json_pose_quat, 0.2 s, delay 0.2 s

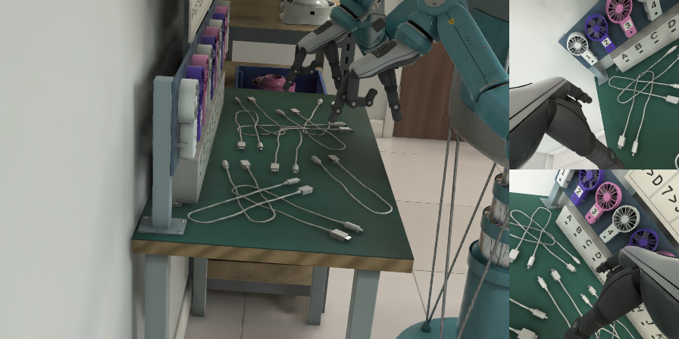R 438 -177 172, 0 0 -100, 100 0 0, 72, tips 15 -12 123, 16 105 124, 6 44 74. L 446 138 211, 0 0 -100, -100 0 0, 72, tips 15 12 123, 16 -106 124, 6 -44 74. Base. Camera 931 1257 605, -24 -89 -39, -97 23 6
{"right": {"position": [0.438, -0.177, 0.172], "rotation": [0.002, -0.707, -0.707, 0.001], "gripper": 0.072, "thumb": [0.015, -0.012, 0.123], "index": [0.016, 0.105, 0.124], "middle": [0.006, 0.044, 0.074]}, "left": {"position": [0.446, 0.138, 0.211], "rotation": [0.000, -0.707, 0.707, 0.000], "gripper": 0.072, "thumb": [0.015, 0.012, 0.123], "index": [0.016, -0.106, 0.124], "middle": [0.006, -0.044, 0.074]}, "base": [0.000, 0.000, 0.000]}

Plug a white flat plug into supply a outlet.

{"right": {"position": [0.438, -0.176, 0.172], "index": [0.016, 0.106, 0.124]}, "left": {"position": [0.446, 0.138, 0.210]}, "base": [0.031, -0.015, 0.196]}
